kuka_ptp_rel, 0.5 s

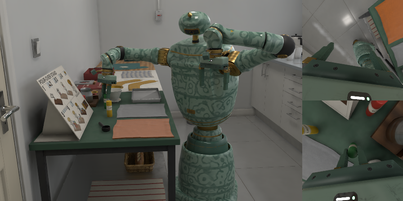R joints 113 68 -98 114 118 -99 71, 507 -334 74, 16 2 -99, 9 -100 0, 27. L joints 159 68 -122 118 157 -122 89, 418 332 214, 0 0 -100, 0 -100 0, 110. Torso joints 206. Base. Camera 1487 1092 492, -66 -71 -25, -73 69 -2

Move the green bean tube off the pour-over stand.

R: PTP_REL {A1 0.43, A2 0.12, A3 0.11, A4 0.14, A5 0.47, A6 -0.59, A7 0.30}
R: GRIP(39.7)
L: PTP_REL {A1 0.11, A2 0.11, A3 -0.02, A4 0.11, A5 0.06, A6 -0.08, A7 0.08}
